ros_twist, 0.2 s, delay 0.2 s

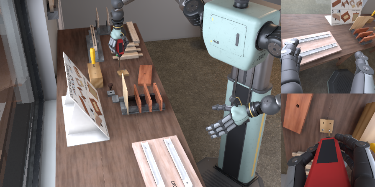R 199 -713 164, -2 -1 -100, 98 -22 -1, 36, tips 0 -25 144, 23 24 147, 0 29 146, -23 27 147. L 419 183 251, 46 -75 -48, -81 -57 12, 126, tips 0 76 145, 23 -74 147, 0 -74 147, -23 -74 147. Base. Camera 1460 939 1204, -55 -63 -55, -75 66 -2

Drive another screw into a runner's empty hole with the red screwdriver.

right_twist: {linear: {x: 0.002, y: 0.002, z: 0.045}, angular: {x: 0.00, y: 0.00, z: 0.00}}
right_gripper: {position: 0.021}
right_thumb: {thumb_x: 0.000, thumb_y: 0.000, thumb_z: 0.000}
right_index: {index_x: 0.000, index_y: 0.000, index_z: 0.000}
right_middle: {middle_x: 0.000, middle_y: 0.000, middle_z: 0.000}
right_ring: {ring_x: 0.000, ring_y: 0.000, ring_z: 0.000}
left_twist: {linear: {x: 0.000, y: 0.000, z: 0.000}, angular: {x: 0.00, y: 0.00, z: 0.00}}
left_gripper: {position: 0.126}
left_thumb: {thumb_x: 0.000, thumb_y: 0.000, thumb_z: 0.000}
left_index: {index_x: 0.000, index_y: 0.000, index_z: 0.000}
left_middle: {middle_x: 0.000, middle_y: 0.000, middle_z: 0.000}
left_ring: {ring_x: 0.000, ring_y: 0.000, ring_z: 0.000}
cmd_vel: {linear: {x: 0.000, y: 0.000}, angular: {z: 0.00}}
